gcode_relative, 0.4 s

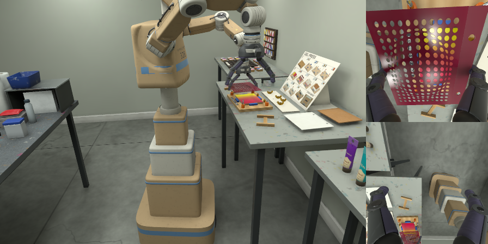R 393 -431 1129, -1 0 -100, -99 -12 1, 126, tips 0 -87 138, 0 87 138. L 438 190 917, -2 -1 -100, 97 24 -2, 126, tips 0 89 136, 0 -87 137. Base. Camera 251 -1444 1412, -11 91 -40, 99 10 -6

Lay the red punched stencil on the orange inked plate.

T1 G91 G1 X0.1 Y-0.4 Z-0.2
T2 G91 G1 X-1.0 Y-5.2 Z-33.9 A-1.0 B2.3 C-2.7 S126.1
